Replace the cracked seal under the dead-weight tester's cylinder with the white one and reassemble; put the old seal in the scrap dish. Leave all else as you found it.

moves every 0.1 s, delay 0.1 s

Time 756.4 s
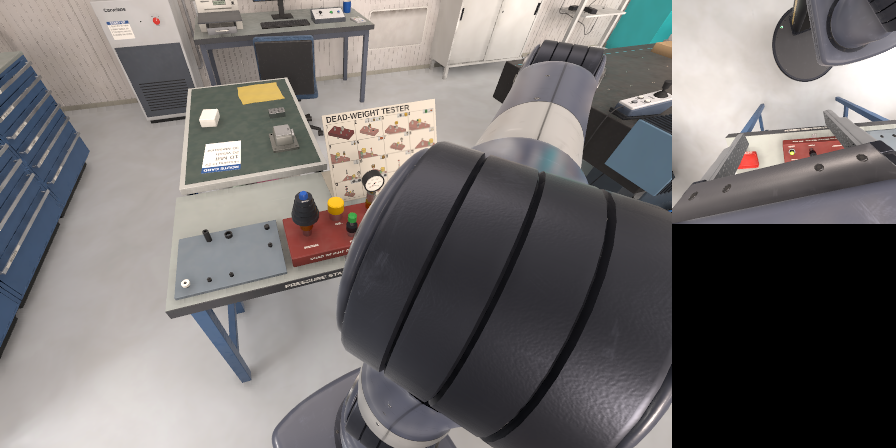C547 R559595336500600499411500453110e513528267

hold
R498500505500505500500
R494500512501513500500
R487501523501525500500
R479503534501538501460
R473506541500546501460
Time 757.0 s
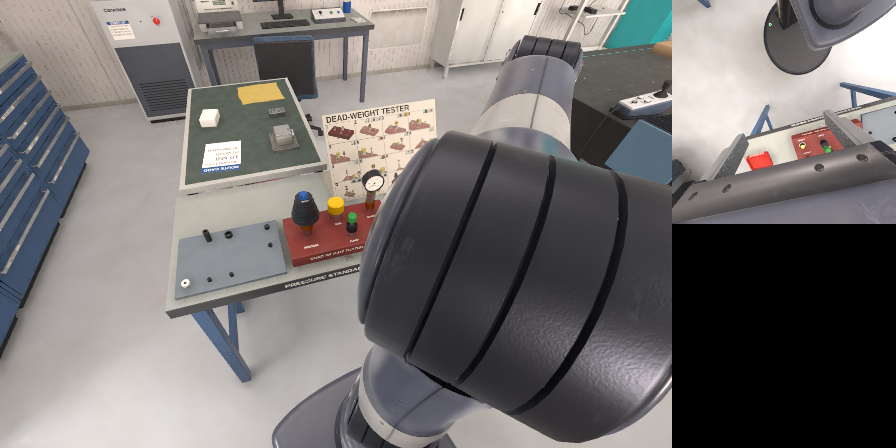C547 R555595343500600500402500479110e514528269

R468509544500550501460
R464512545500551501460
R460515545500551501460
R457517544501549501460
R454519543501548501500
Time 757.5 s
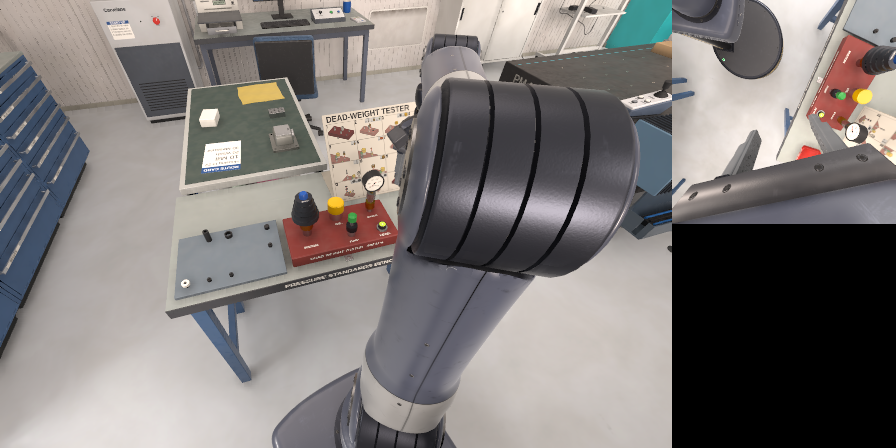C547 R536601367500600499425501566066e520528284

R451521542501546501500
R451522539500543501500
R450522536500542501500
R448523534501540501500
R447524531501538501500
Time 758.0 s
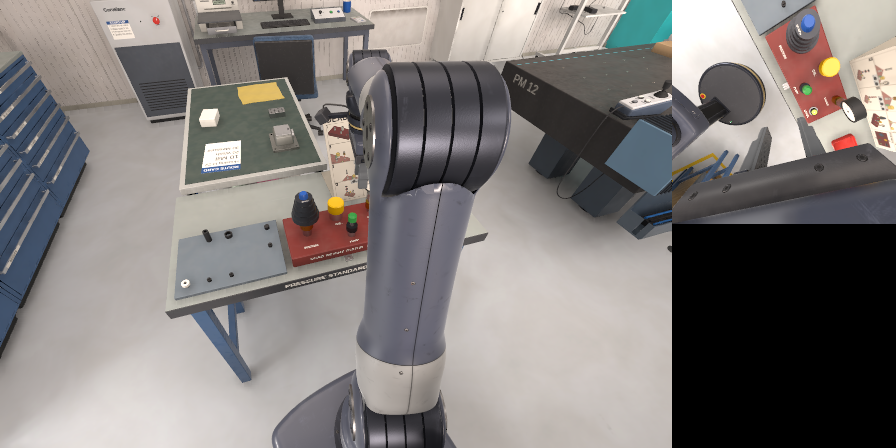C547 R509613388500600499498501600040e516532305

R446525528500537501500
R448525524500534501500
R450524520501531501500
R460518515501524501500
R474512509500516501500
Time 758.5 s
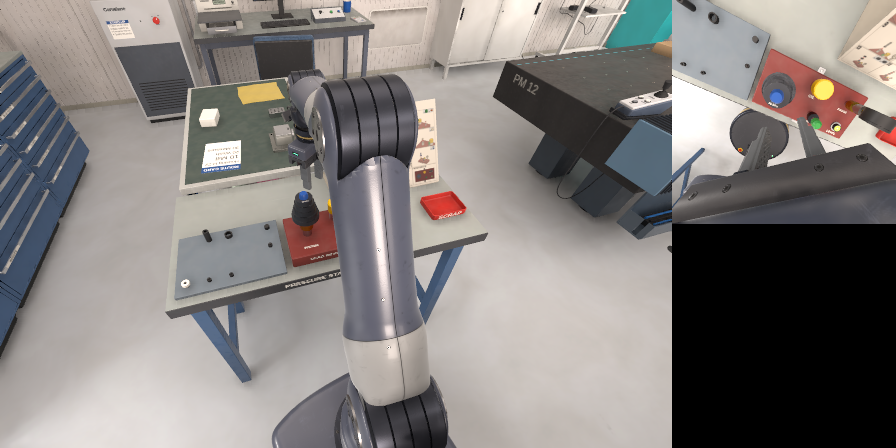C547 R482626401500600500557500582040e505542322

R487506504500509500500
hold
hold
hold
hold
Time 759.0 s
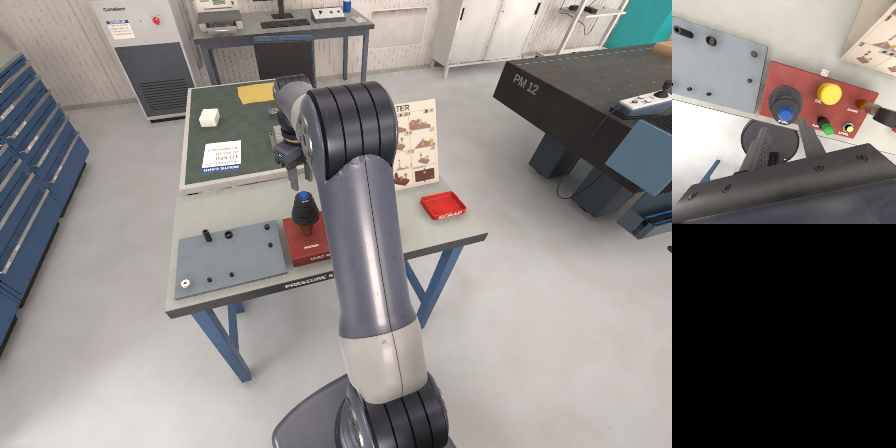C547 R476628403500600500566500575040e501545326

hold
R502499499
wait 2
R501500499
R500506501
R500514503
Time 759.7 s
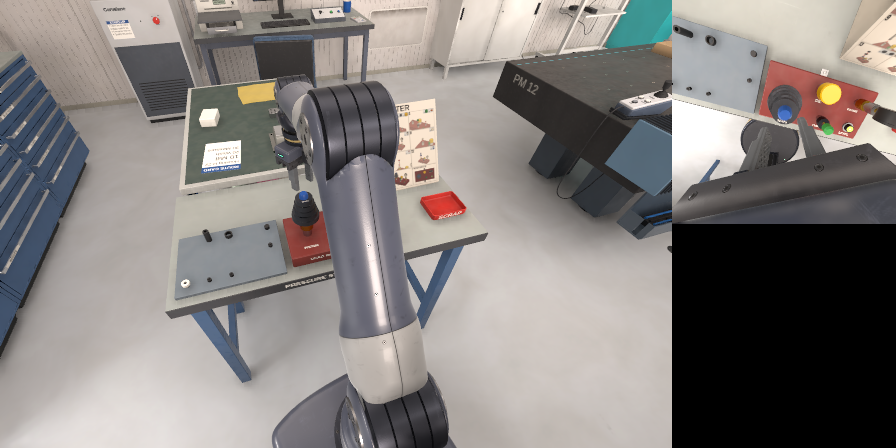C547 R477629403500600500566500575040e502545326

R500523503
R501528501
R500521500
R500510499
R501503499
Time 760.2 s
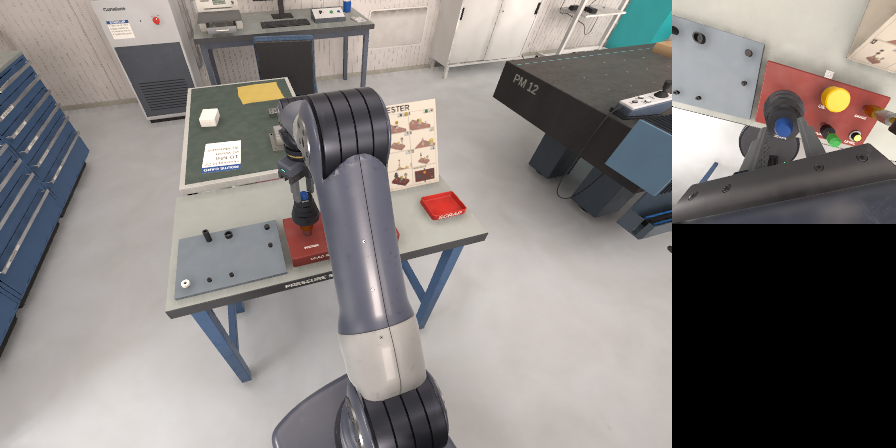C547 R476640404500600499566500575040e500549330

hold
hold
R500499499500500501460
hold
hold
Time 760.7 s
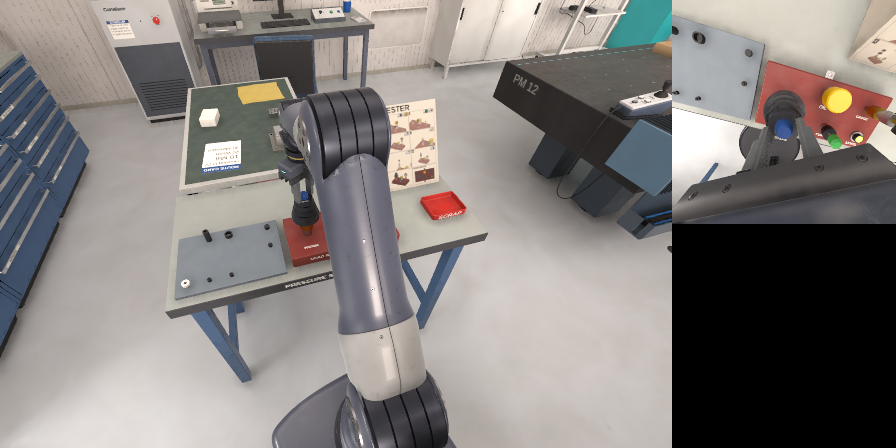C547 R476641404500600500566501575031e500549330

hold
hold
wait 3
R501493500
R501485499
R501469500501500500500
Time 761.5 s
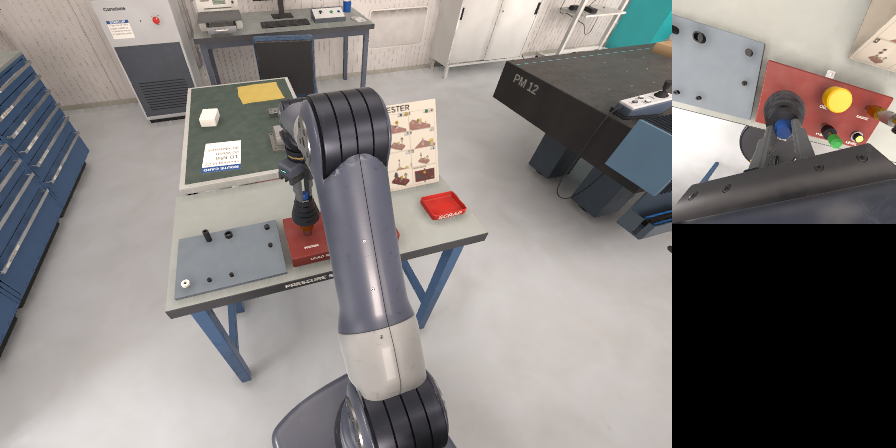C547 R477640404500600499566501575024e501549330

R500454499
R499444499
R497447499501499500500
R491462499501498500500
R482481498501497500500
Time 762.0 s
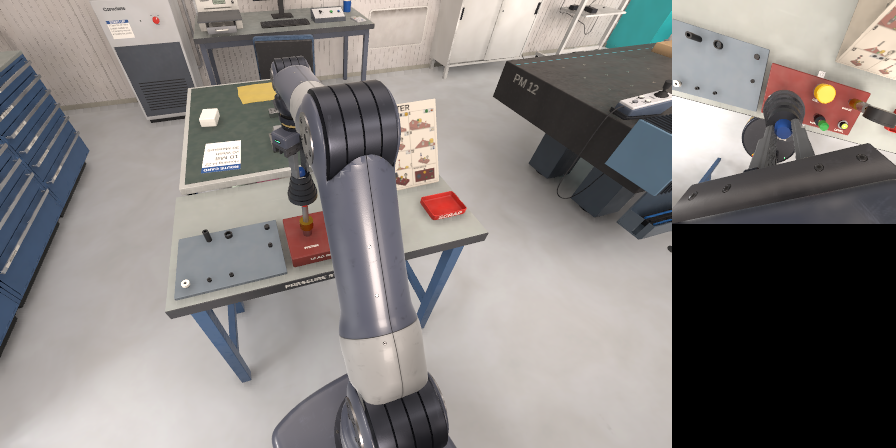C547 R476619404500600500565500576024e502545325

R471499498500494501500
R464511498500493501500
R460523498500492500500
R459530498501492500500
R461534497500493500500
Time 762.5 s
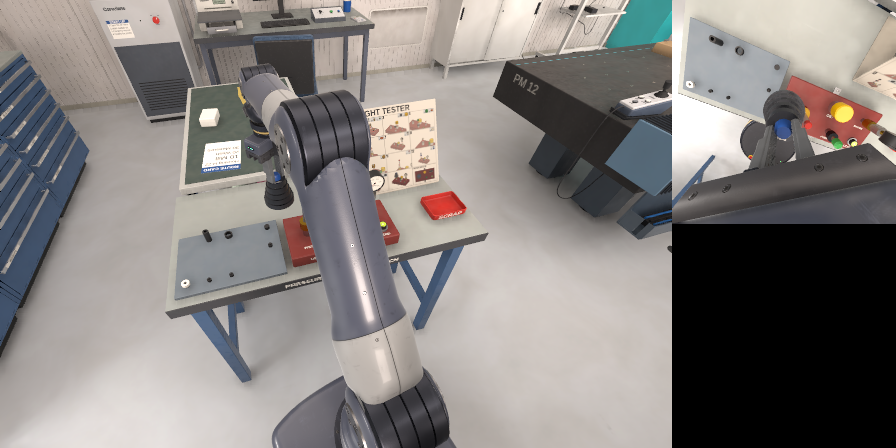C547 R458626403500600500555500583024e494549328

R463536497500494500500
R465537497500494500500
R466538498500494501500
R469539498500495501500
R473538498500496500500
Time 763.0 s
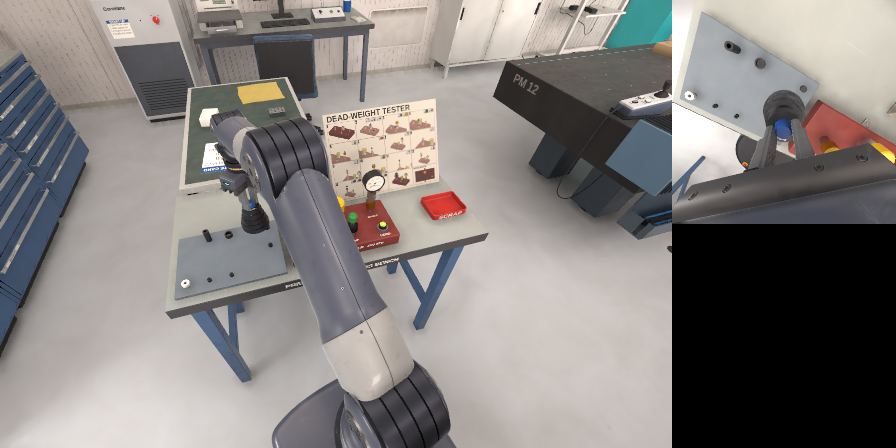C547 R438650402500600500545500589024e482560334

R482531499500497500500
R491523499500498500500
R498512500
R501505499
R501498500
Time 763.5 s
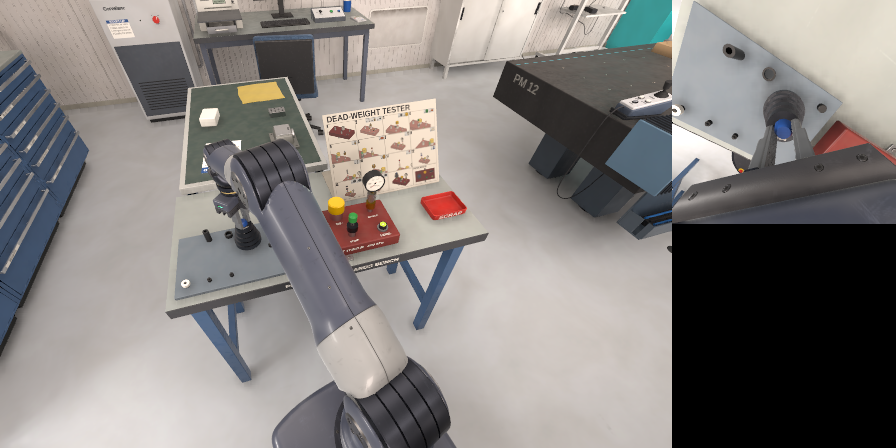C547 R430666402500600500542500591024e475571338

hold
hold
R502500499500500500512
hold
hold
R501501499500500500500
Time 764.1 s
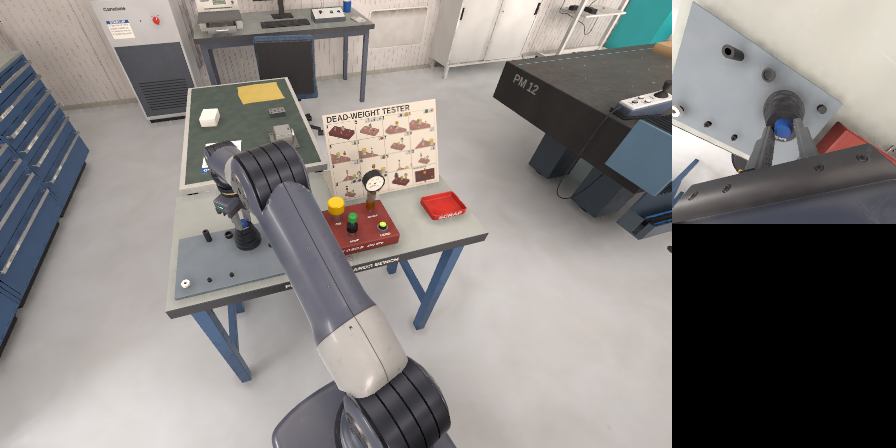C547 R430666403500600500542500591034e474572339

R501497499
R501489499
R505478499500502500500
R513468500500505500500
R523462500500508500516
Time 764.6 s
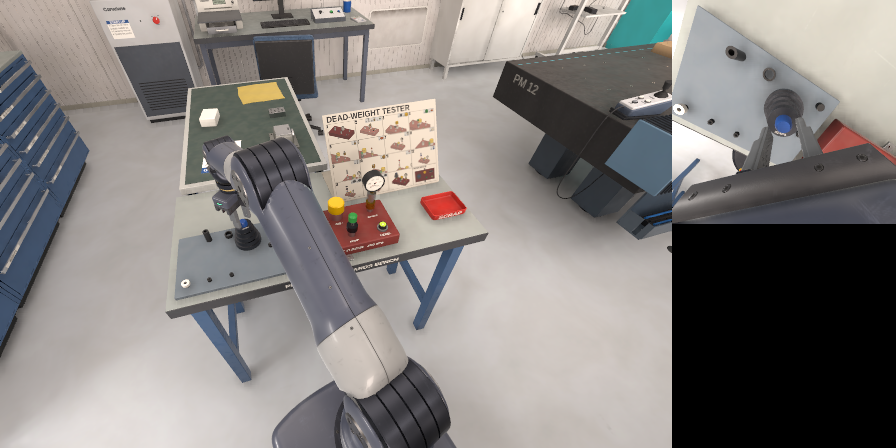C547 R431662402500600500543500590036e475570338

R533461500500511500500
R539463501500513500500
R544466502500514500500
R547472501500515500500
R550479501500516500500
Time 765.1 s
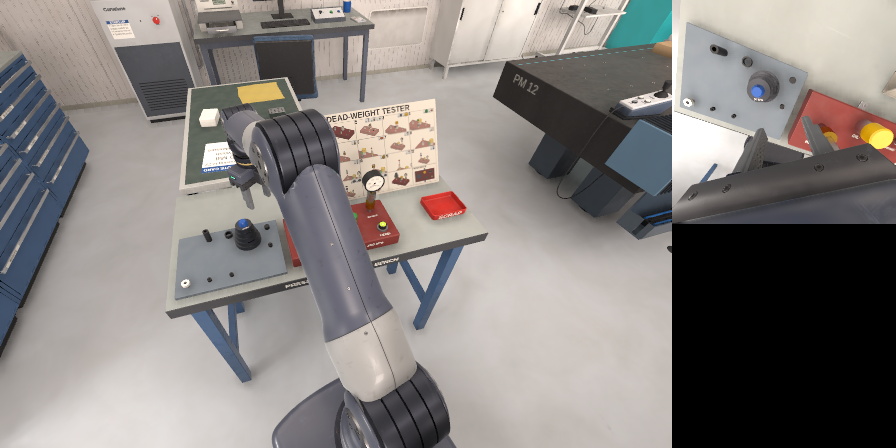C547 R448642403500600500561500580052e487556333

R550492501500516500500
R546508501499515500500
R537525501499513500500
R526540501500511499500
R516548500500509499500
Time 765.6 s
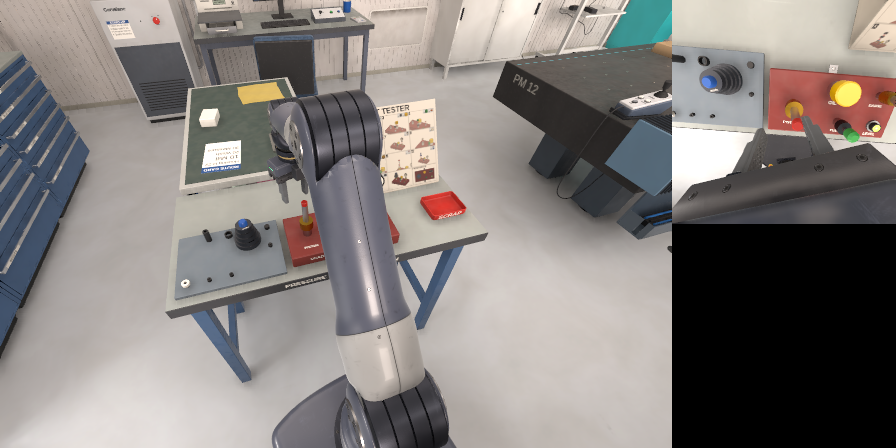C547 R472642404499600500580501560052e498550331

R507549500500507500500
R502539500500504500500
R501526499
R501513499501500500500
R501504499
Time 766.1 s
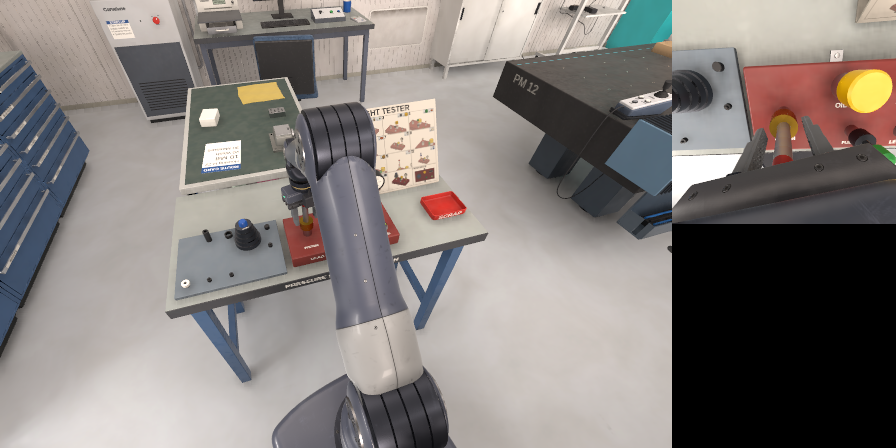C547 R476664404500600499586500551052e498557339

hold
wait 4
R500499500
hold
R500499499
hold
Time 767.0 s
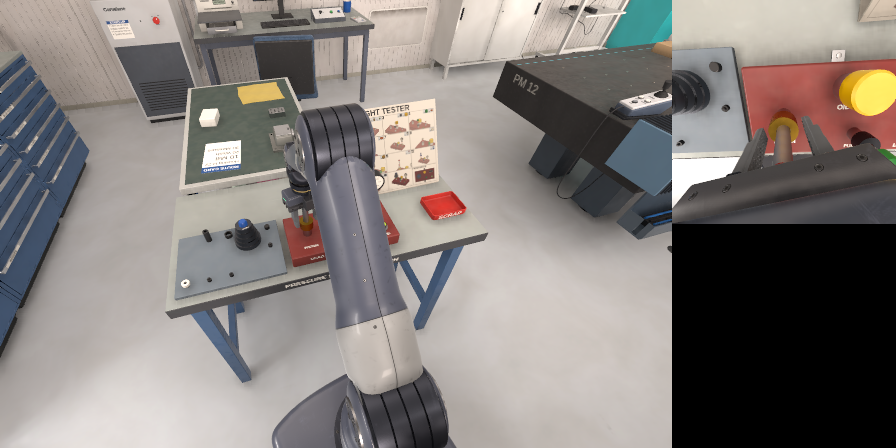C547 R476666404500600500586500551052e498557339

hold
R500499499500500500460
R500499499500500500460
R501499499500500500460
R501500499500500500461
R500500499500496500500
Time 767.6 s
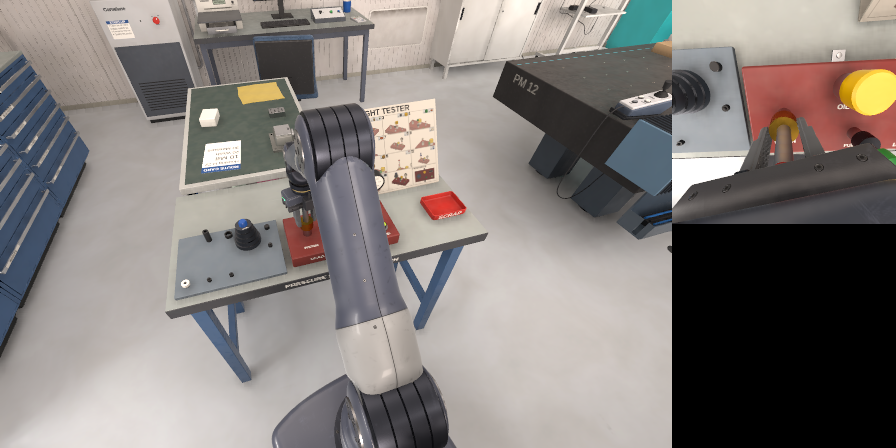C547 R476666404500600500586500551038e498557339

R500500499500475500500
R500500499500452500500
R500500499500441500500
R500500499501440500500
R500500499501440500500
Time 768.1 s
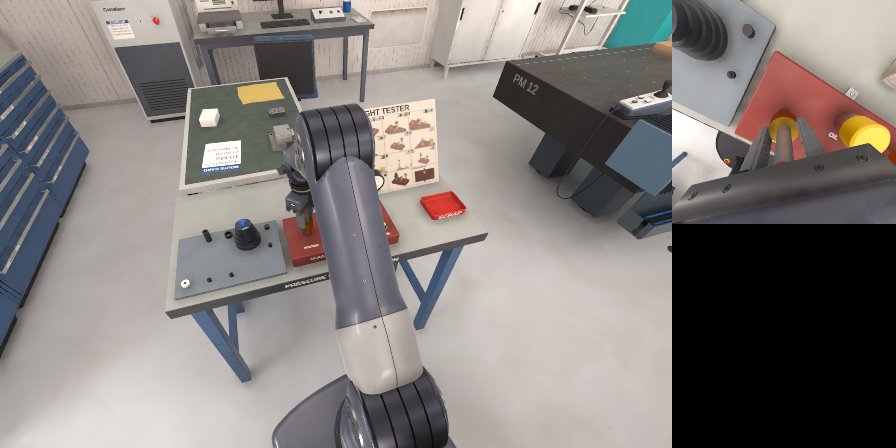C547 R476666404500600500534500594038e497558339

R500500499501440499500
R500500499501440499500
R500500499501440500500
R500500499501439500500
R500500499501439500500
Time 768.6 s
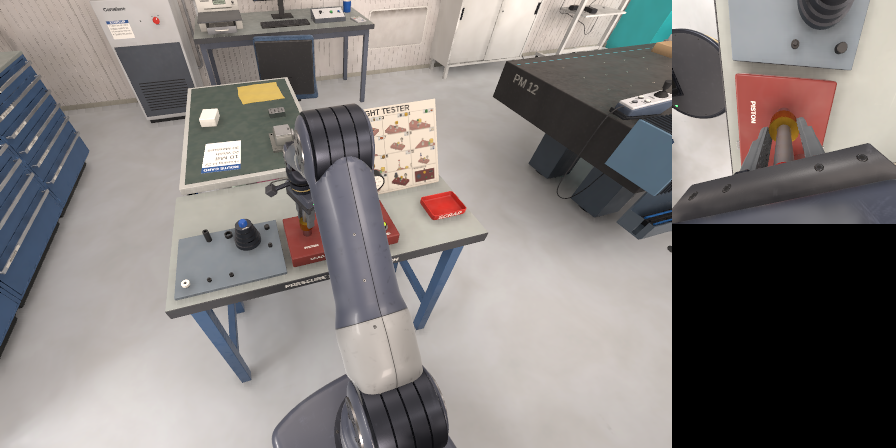C547 R476665404500600499430501571038e497558339

R500500499501440500500
R500500499501440500500
R500500499501439500500
R500500499500440500500
R500500499500440500500
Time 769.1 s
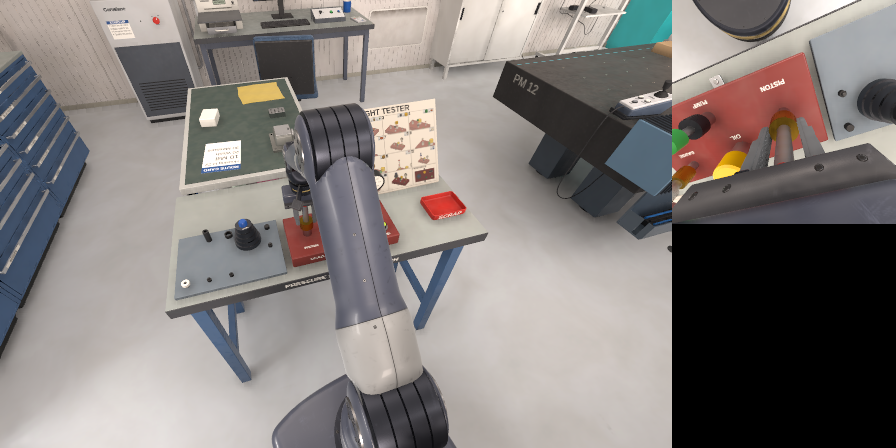C547 R476665404500600500405500468038e497557339

R501500499501440500500
R501500499501440500500
R501500499501440499500
R501500499501440499500
R501500499501440499500
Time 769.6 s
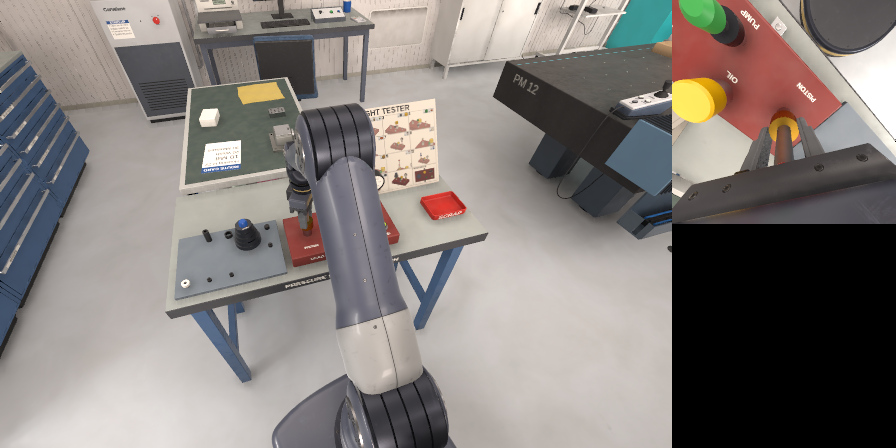C547 R476665404500600499488499401038e498557339

R501501499501440499500
R501501499502440499500
R500501499502440500500
R500501499501439500500
R500501499501440500500
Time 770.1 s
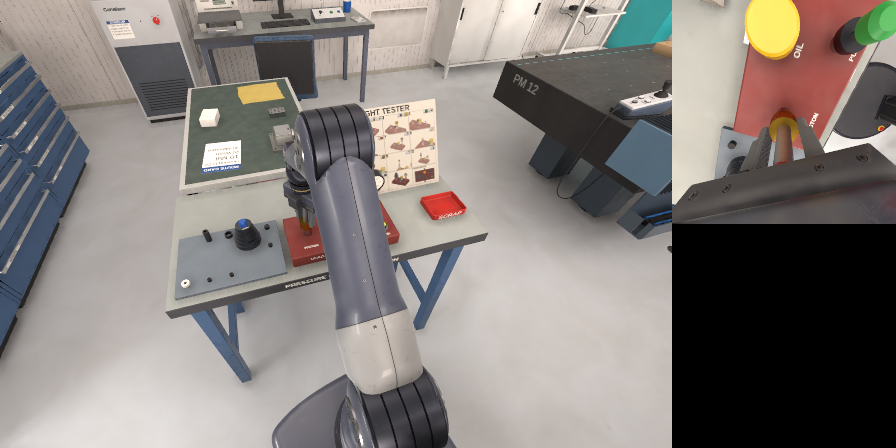C547 R476665404500600500584500446038e497557339

R501501499501444500500
R501501499501465500500
R501501499500487500500
hold
hold
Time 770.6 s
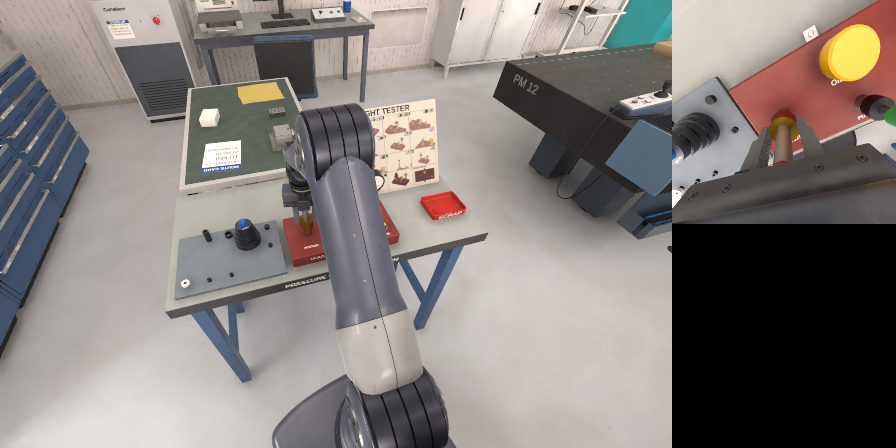C547 R476665404500600500600500509038e498557339

R500501499500501500510
R500501499500501500509
hold
hold
R501499500500504500500
R501499500500525501500
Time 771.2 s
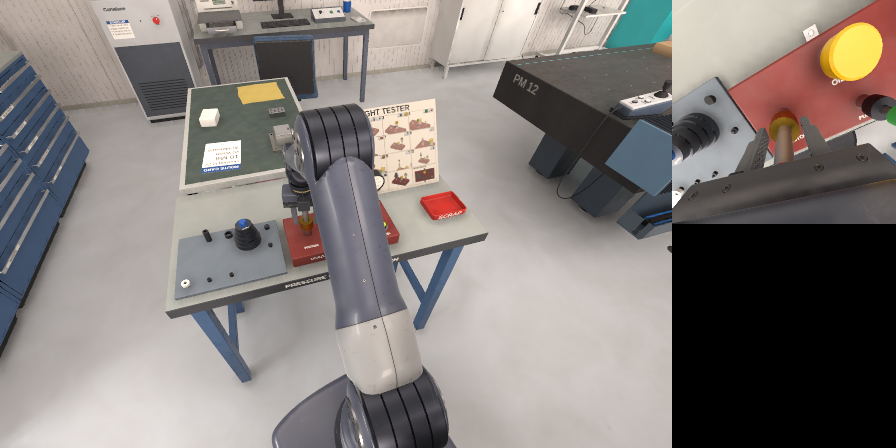C547 R476666404500600500600500508047e497558339

R501499499500547501500
R501499499500558500500
R501499499500560500500
R500499499500559501500
R500499499499559501500
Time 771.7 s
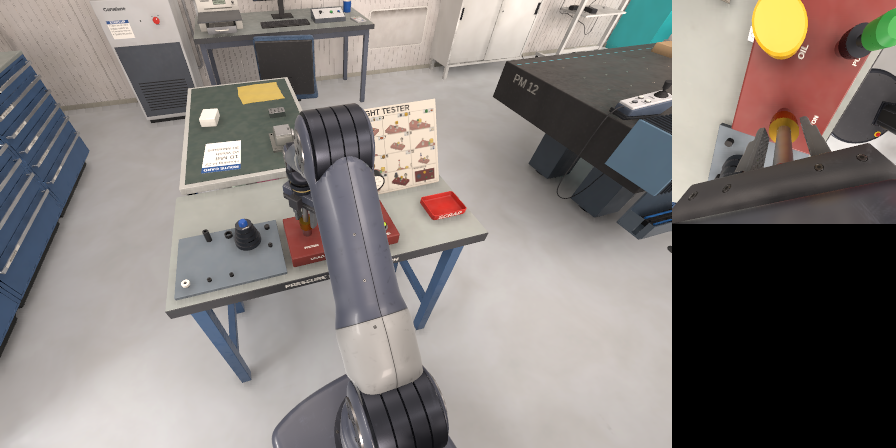C547 R476666404500600500574500433047e498557339

R501499500499560501500
R501499500500561500500
R501499499500560500500
R500500499499560501500
R501500499499560501500
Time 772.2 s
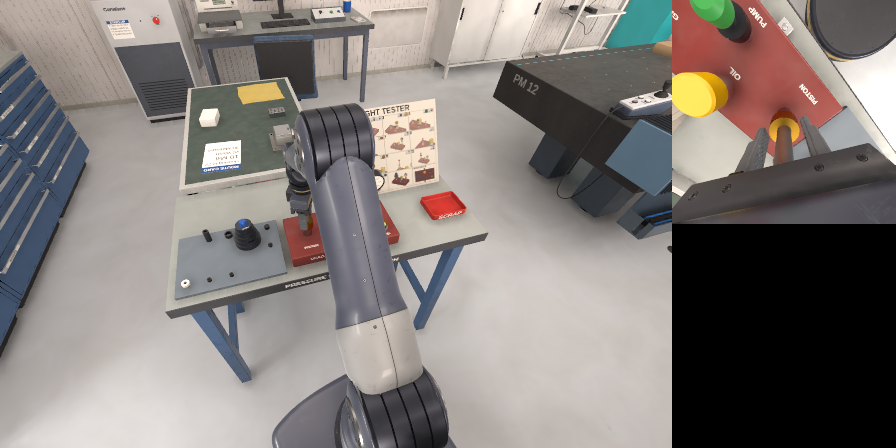C547 R476666404500600500473500404047e498557339

R501499499500560500500
R500499499500560500500
R500499499500560501500
R501499499500561501500
R501499499499561501500
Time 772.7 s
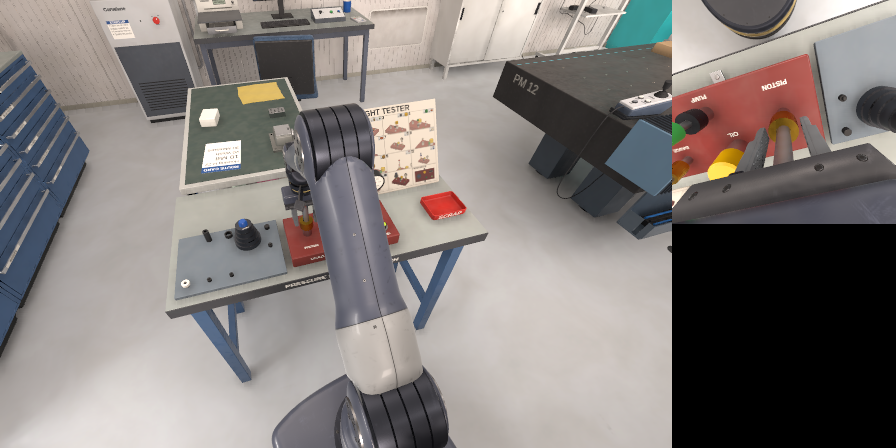C547 R476666404500600500402500482047e498557339

R500499500499560501500
R501500500500560500500
R501500499500560500500
R500499499500560501500
R500499499500560501500
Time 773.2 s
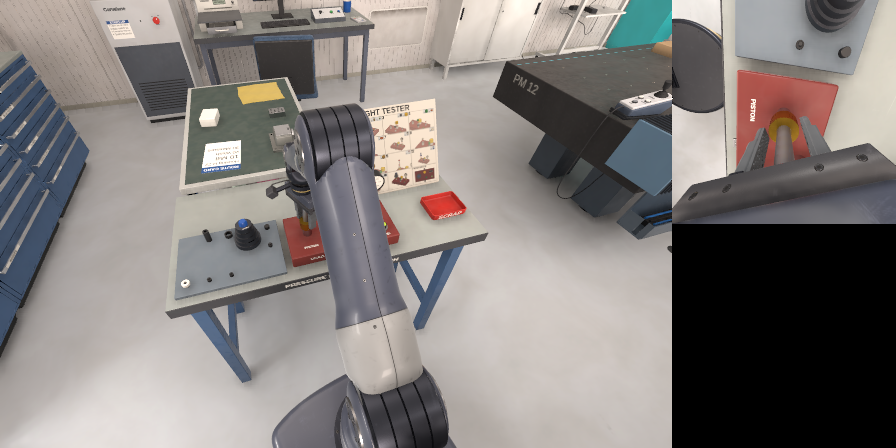C547 R476666404500600500442500581047e498558339

R501499499499560501500
R501499499499559500500
R501499500500560500500
R500500499500560500500
R500499499500555501500
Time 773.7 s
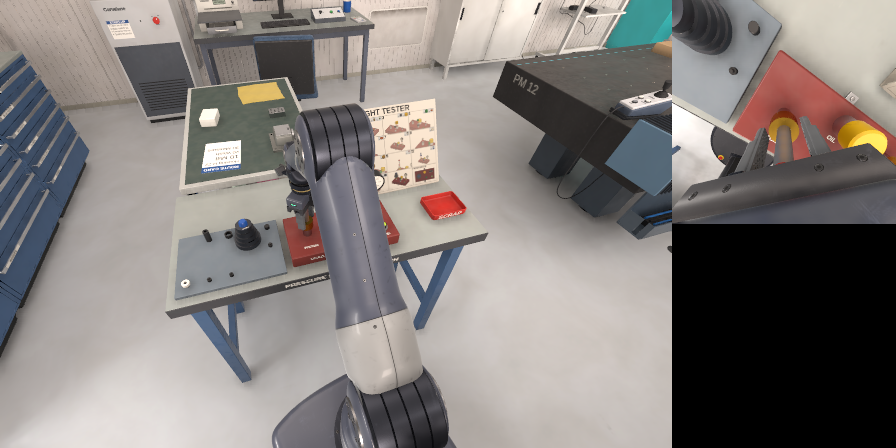C547 R476666404500600500548500588047e498558339

R500499499500535501500
R501499499500513500500
hold
hold
R501499499500500500460
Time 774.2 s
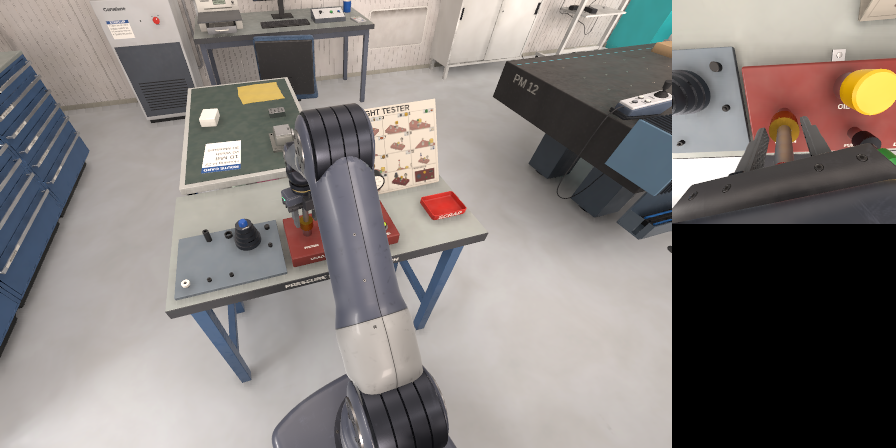C547 R476666404500600500586500551047e498557339

R501499499500500500460
R501499500500500500460
hold
R500499499500496500500
R500499499500475500500
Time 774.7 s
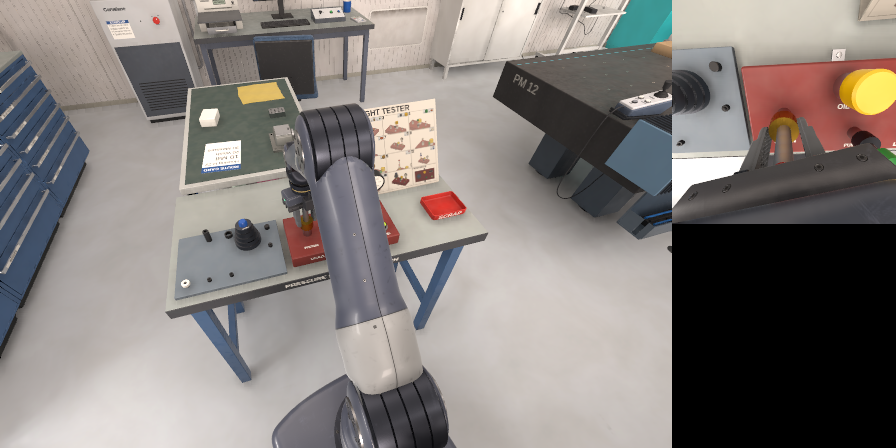C547 R476666404500600500586500551039e498558339

R500499499501452500500
R500499499501442500500
R500499499501441500500
R500499499501440499500
R500500499501440499500
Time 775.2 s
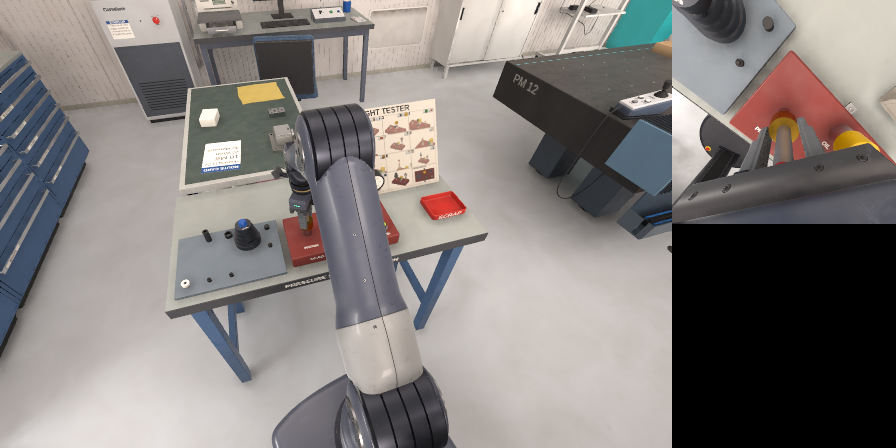C547 R476666404500600499512501599039e498558339

R500500499501440500500
R500500499501440500500
R500500499501440500500
R500500499501440500500
R500500499501440501500
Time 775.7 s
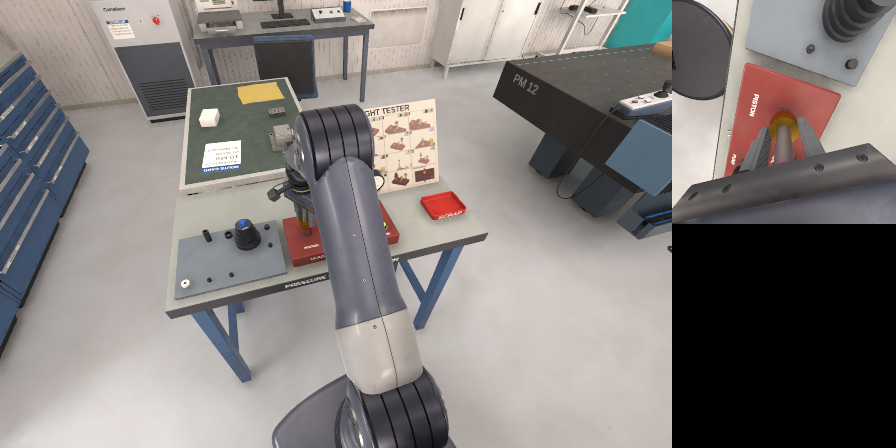C547 R476666404501600500416501554039e497558339

R500500499501441501500
R500500499500440500500
R500500499500440500500
R500500499500440500500
R501500499501440500500
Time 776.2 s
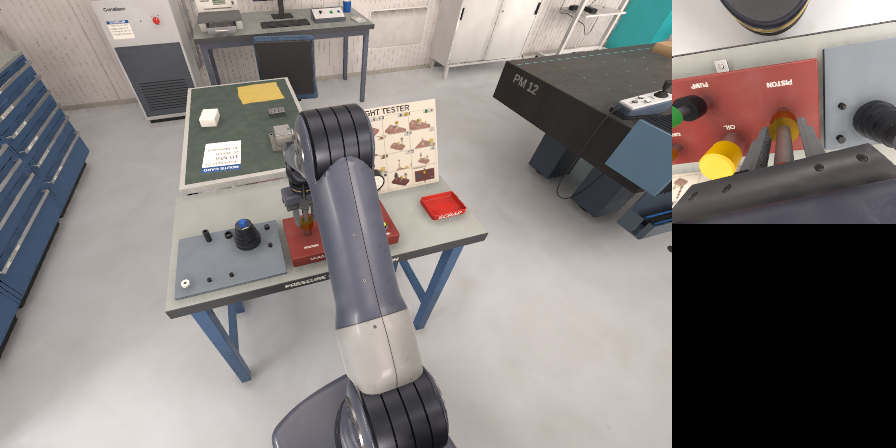C547 R476665404500600500415500447039e497558339

R501500499501440500500
R501500499501440499500
R501500499501440499500
R501500499501440499500
R501500499501440499500
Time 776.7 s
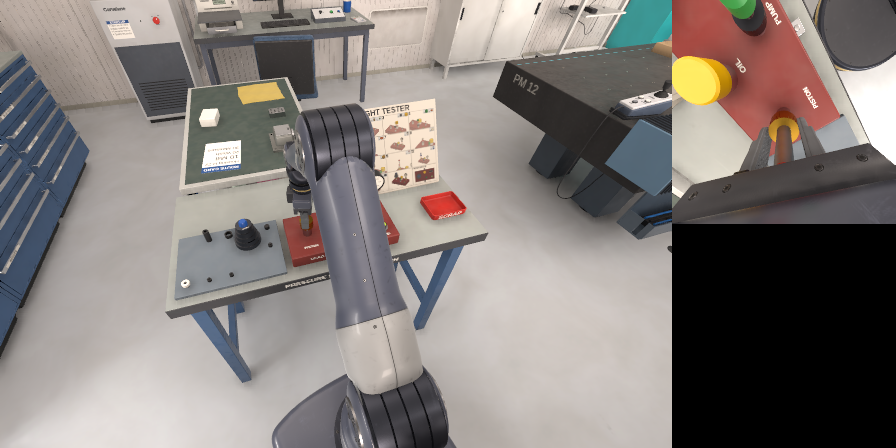C547 R476665404500600499511499401039e498558339

R501500499502440500500
R501500499502440500500
R501500499501440500500
R501500499501439500500
R501501499501445500500
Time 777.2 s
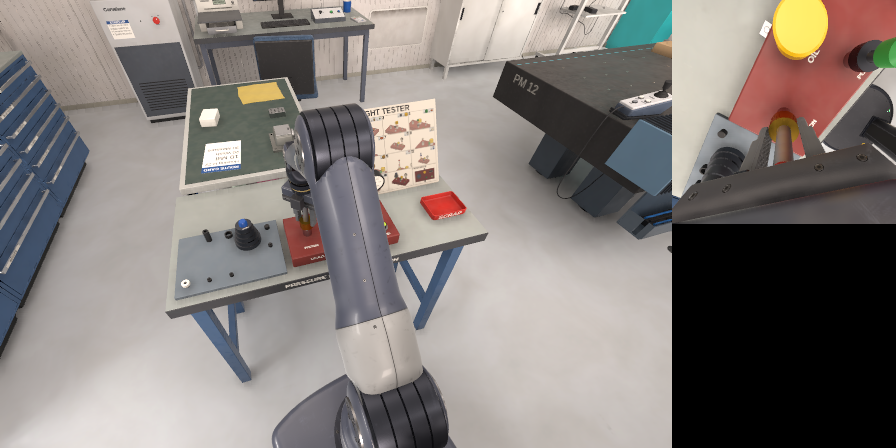C547 R476665404500600500594500467039e498558339

R500501499501466500500
R500501499500487500500
hold
hold
R501501499500500500510
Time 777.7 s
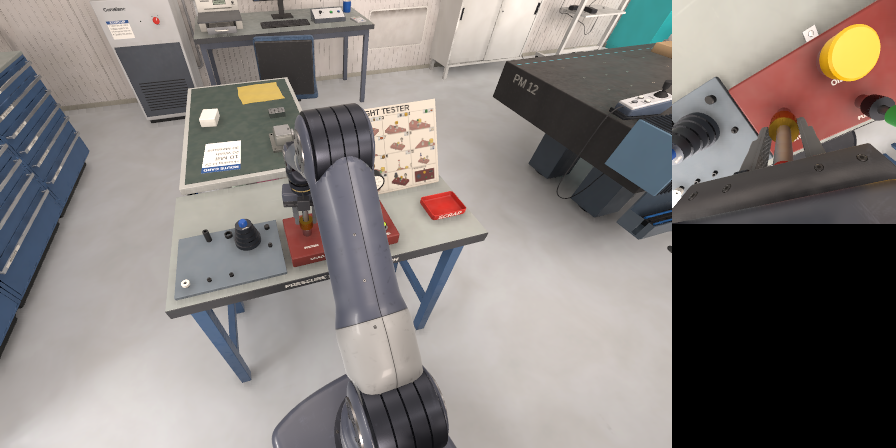C547 R476665404500600500600500509039e497557339

R501501499500500500508
R500500500
hold
R501499500500504500500
R501499499500525501500
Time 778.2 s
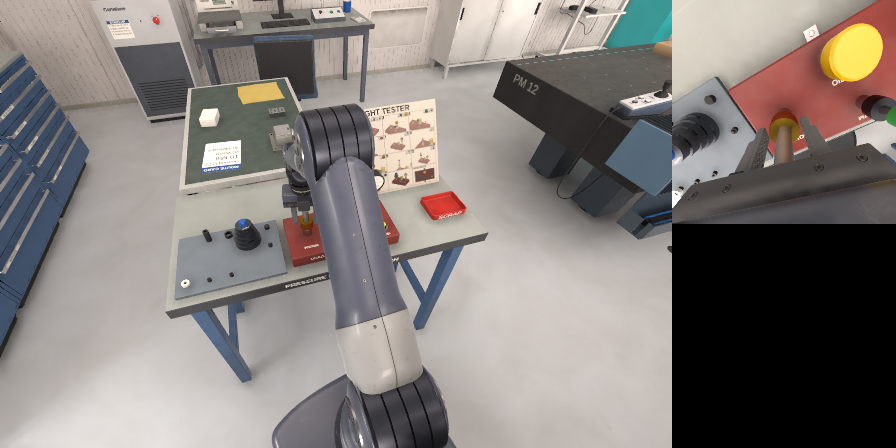C547 R476666404500600500600500508047e497558339

R501499499500548501500
R501499499500558500500
R500499500500560500500
R500499499500560501500
R501499499499560501500
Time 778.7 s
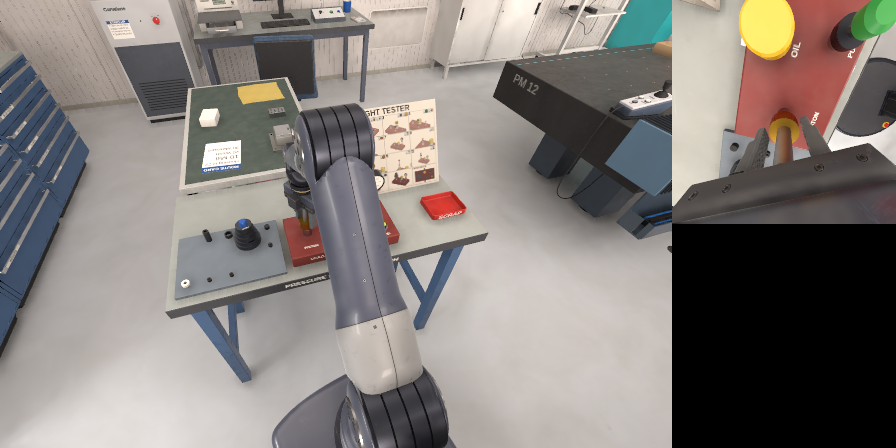C547 R476666404500600500567500426047e498557339

R501499499499560501500
R500499500499560500500
R500499499500560500500
R501500499500560500500
R501499499500560501500
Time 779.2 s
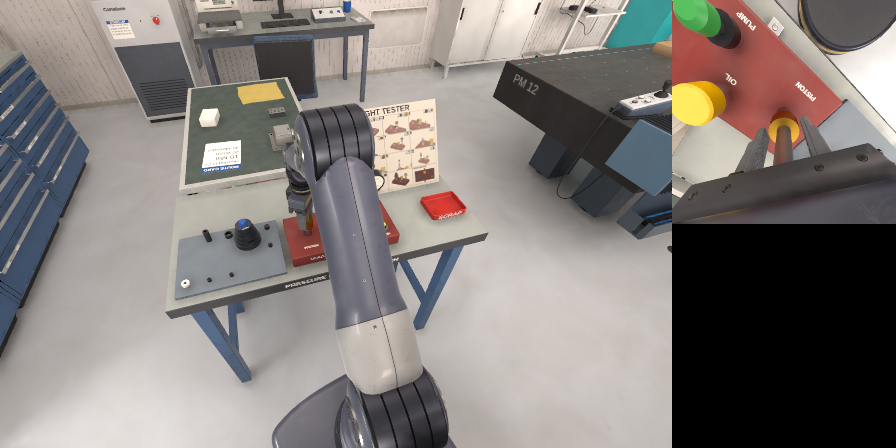C547 R476666404500600500462500407047e498557339

R501499500500560501500
R501499499499561501500
R500499499499560501500
R500499499500560500500
R501500499500559500500
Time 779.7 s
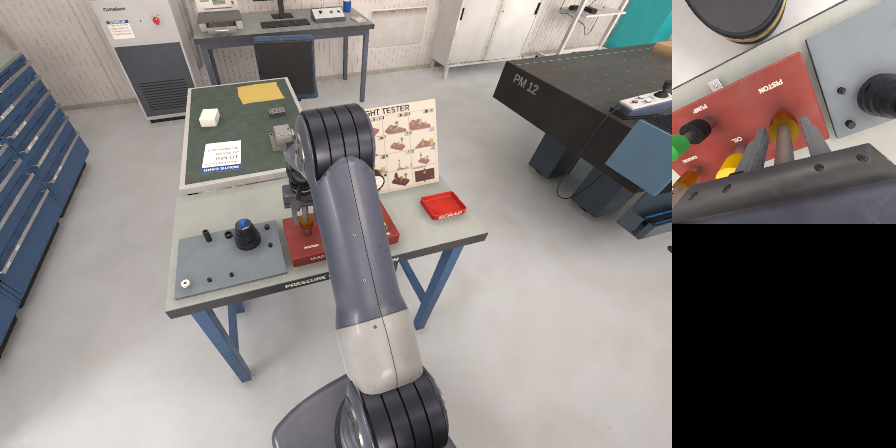C547 R476666404500600500400500494047e498557339

R501500499500560501500
R501499500499560501500
R500499500499560501500
R500499499500560500500
R501499498500560500500
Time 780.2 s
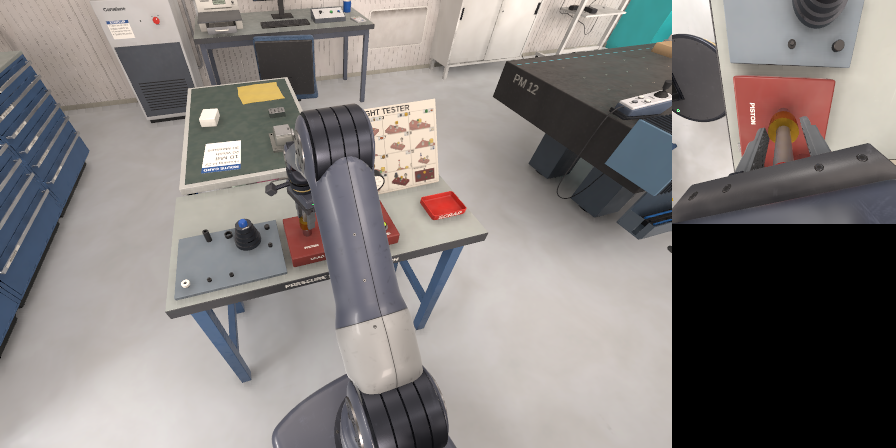C547 R476666404500600500452500588047e498558339

R501499499500560501500
R501500500500560501500
R500499499500560500500
R500499499500560500500
R501499499500556501500
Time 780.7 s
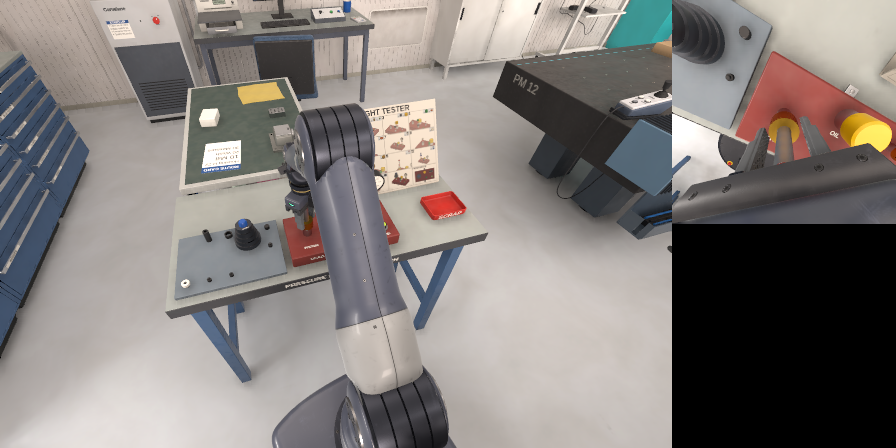C547 R476666404500600500557500582047e498557339

R501499499500535501500
R501499499500513500500
hold
hold
R500499500500499500460
R500499500500500500460
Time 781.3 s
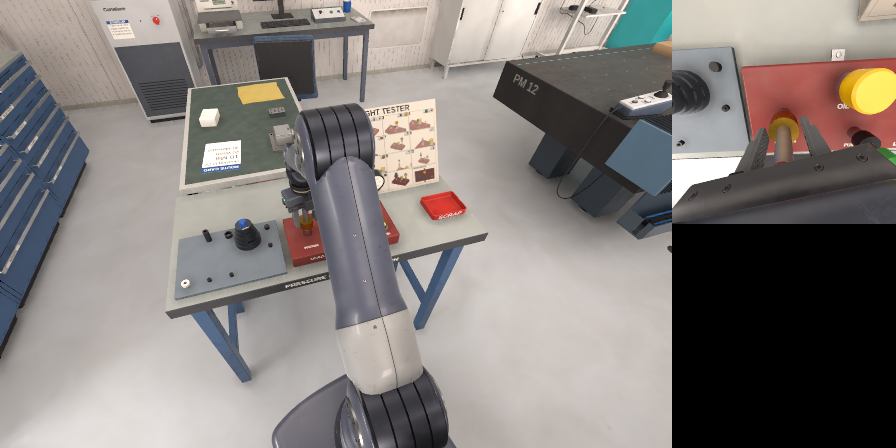C547 R476666404500600500586500550047e498557339

R500500499500500500460
R501500499
hold
R501499499500500500460
R501499499500500500490
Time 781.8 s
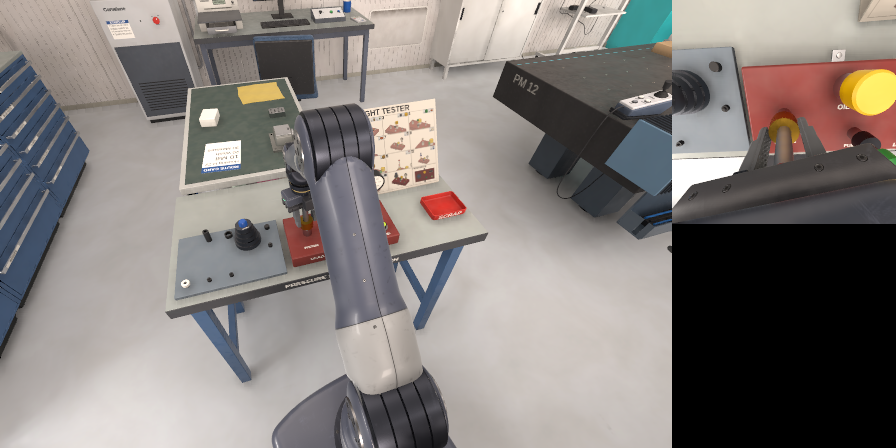C547 R476666404500600500586500551040e497558339

R500499499500500501490
R501499499500496500490
R501499499500475500500
R501499499500453500500
R501499499500442500500
